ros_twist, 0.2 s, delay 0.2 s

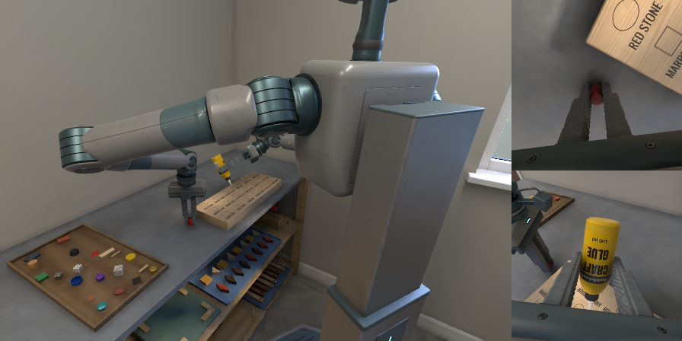R 572 177 168, 21 85 -49, 88 -38 -28, 42. L 455 354 21, 0 0 -100, -38 -93 0, 17. Base. Camera -415 515 614, 82 -41 -40, -44 -90 2

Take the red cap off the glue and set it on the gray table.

right_twist: {linear: {x: 0.000, y: 0.000, z: 0.000}, angular: {x: 0.00, y: 0.00, z: 0.00}}
right_gripper: {position: 0.038}
left_twist: {linear: {x: -0.001, y: 0.002, z: -0.023}, angular: {x: 0.00, y: 0.00, z: 0.00}}
left_gripper: {position: 0.009}
cmd_vel: {linear: {x: 0.000, y: 0.000}, angular: {z: 0.00}}
